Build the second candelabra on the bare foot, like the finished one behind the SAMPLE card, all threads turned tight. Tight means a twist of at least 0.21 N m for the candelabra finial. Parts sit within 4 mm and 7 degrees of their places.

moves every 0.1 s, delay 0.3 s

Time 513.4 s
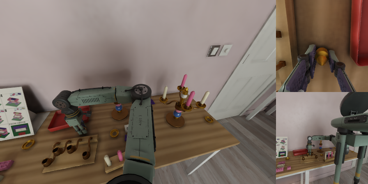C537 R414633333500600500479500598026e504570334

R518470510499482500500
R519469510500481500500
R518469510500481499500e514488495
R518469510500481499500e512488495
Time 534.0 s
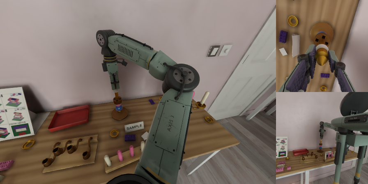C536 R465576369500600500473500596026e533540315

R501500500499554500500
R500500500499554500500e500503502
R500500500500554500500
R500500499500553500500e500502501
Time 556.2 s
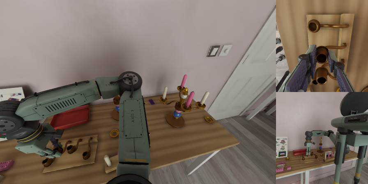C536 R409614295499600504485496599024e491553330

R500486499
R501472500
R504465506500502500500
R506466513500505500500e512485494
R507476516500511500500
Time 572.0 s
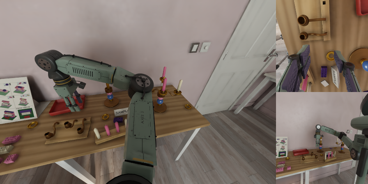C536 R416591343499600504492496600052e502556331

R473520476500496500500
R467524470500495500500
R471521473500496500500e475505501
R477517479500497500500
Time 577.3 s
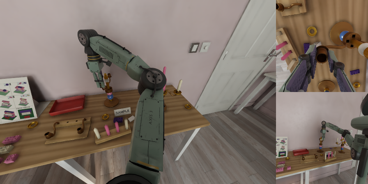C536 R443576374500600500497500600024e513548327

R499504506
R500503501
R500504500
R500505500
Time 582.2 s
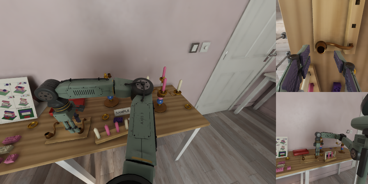C536 R414616327499600504484496599052e504562333

R500503500
hold
R500500500500500500477
hold
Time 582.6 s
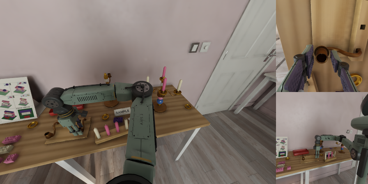C536 R414625327499600504484496599037e504566333

hold
hold
hold
hold
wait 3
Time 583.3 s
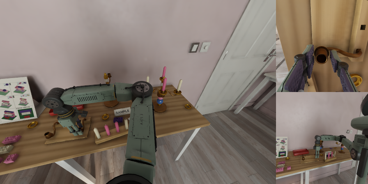C536 R414625327499600504484496599032e504566333

hold
hold
hold
R500487499
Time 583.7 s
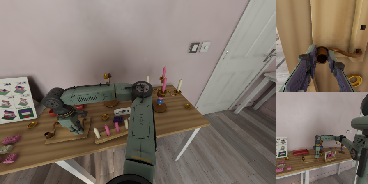C536 R414625327499600504484496599024e504566333

R500472499
R501458498500498500500e500480496
R501451498500496500500e500475494
R502447500500492500500
R505447500500487500500
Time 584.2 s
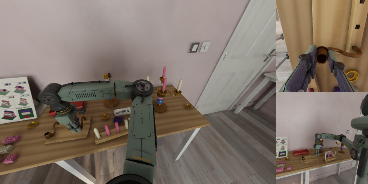C536 R414617326499600504483496599024e504564333

R518454502500485500500
R532463504500485499500e526492494
R545477506499485499500e538498493
R551488506499485499500e548498488
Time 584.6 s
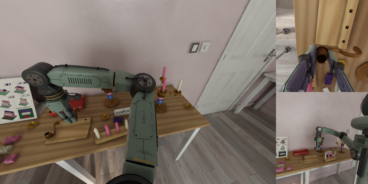C536 R416595326498600504469496595023e505555331

R554496506500485499500e553498483
R555499506500485499500e554497478
R555501506499485499500e552499476
R555501506499485499500e550499472
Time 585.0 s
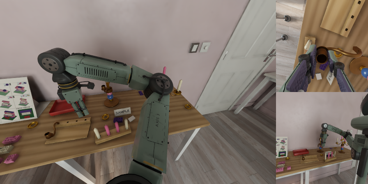C536 R435586328497600503449496586023e520553327

R555501508500484499500e548499468
R554500511500484499500e544496465
R548500520500485499500e532501473
R541501531499485499500e521498479
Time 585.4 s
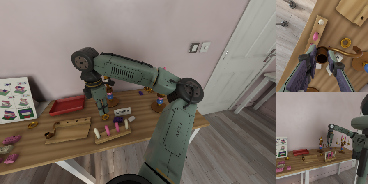C536 R459587331497600502431497572023e542553317

R530501543499485499500e507500493
R516500550501485499500e493504509
R503500553501485499500e482506520
R496501556501484499500e474496521
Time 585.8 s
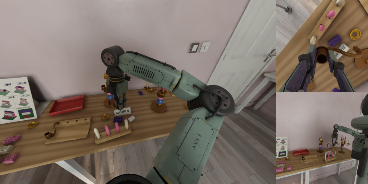C536 R478587341498600500416498554023e557553304

R492501555501484499500e471490519
R491499554502485500500e468494521
R490499555502485500500e464501524
R491501555502485500500e461504525
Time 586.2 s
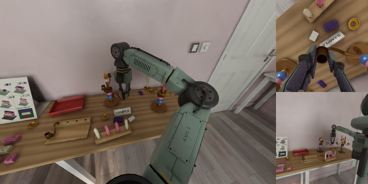C537 R480587363499600499406499534023e550553311

R491501553501485499500e457503523
R491500550502486499500e455502520
R492500541502488500500e460501515
R494500529502492500500
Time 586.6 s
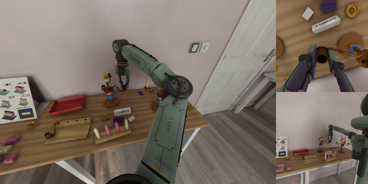C536 R477587386499600498401499513023e535553320

R496499515
R497500505
hold
R499500500500499500500
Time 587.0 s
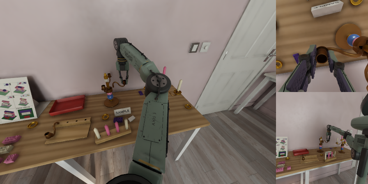C536 R475587402499600499400499498023e519553327

hold
R499500500500500500500
R498500500
R490502500
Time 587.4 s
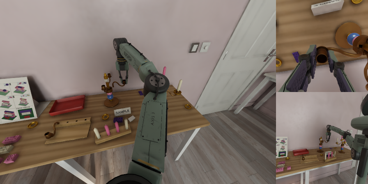C536 R475587402500600500400500496023e517554328

R482504499
R485505499
R494504499
R499503500
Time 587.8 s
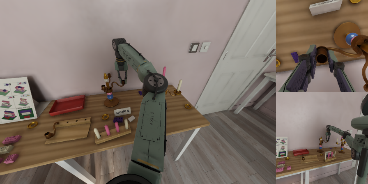C536 R472588402500600500400500497023e516554328

R500503500
R500504500
R500506500
R500508500
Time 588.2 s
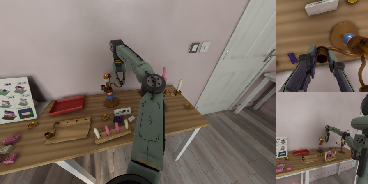C536 R469589402500600500400500497023e515555329

R499510500
R500509500
R500507500
R500503500
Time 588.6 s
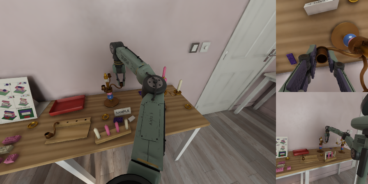C536 R469592402500600500400500497023e516556329

hold
hold
R499500500500500500520
hold
hold
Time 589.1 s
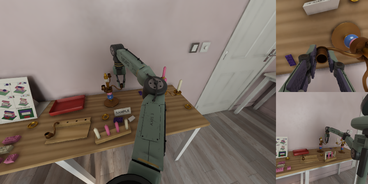C536 R469595402500600500400500497023e517558329

hold
hold
hold
hold
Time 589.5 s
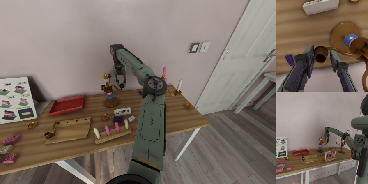C536 R469595402500600500400500497039e517558329

hold
R498483498e494488498
R494465494500500500508e488479497
R485456486e487477495
R476459480e486479495
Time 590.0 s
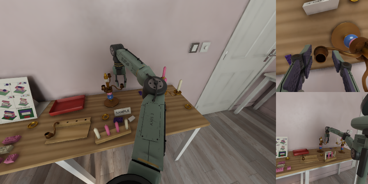C537 R468593402500600500400500497044e516557329

R472461477e484480495
R472461476e482480494
R471460475e479480493
R471464475e479481493
